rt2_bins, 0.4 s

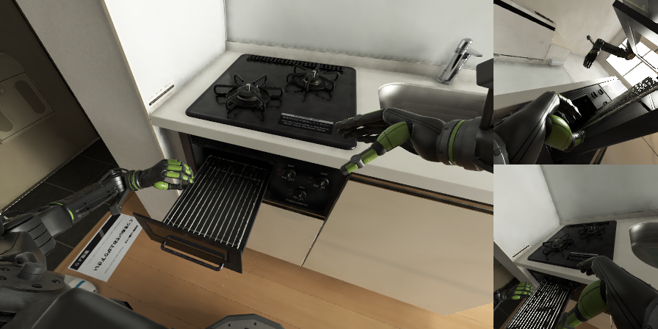R 435 -43 318, -9 76 -64, 99 11 -1, 96, tips 15 -12 123, 21 106 124, 4 106 125, -13 107 122, -28 104 102. L 439 347 44, 37 -79 -50, -20 46 -87, 22, tips 15 -29 125, 21 -65 126, 4 -66 126, -13 -66 122, -27 -68 109. Camera 97 28 575, 65 23 -72, 33 -94 0

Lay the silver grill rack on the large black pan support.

0 128 128 128 128 128 128 0 128 128 128 128 128 128 128 128 128 128 128 128 128 128 128 136 109 126 128 128 128 197 128 128 128 128 128 128 128 128 128 128 128 128 128 128 128
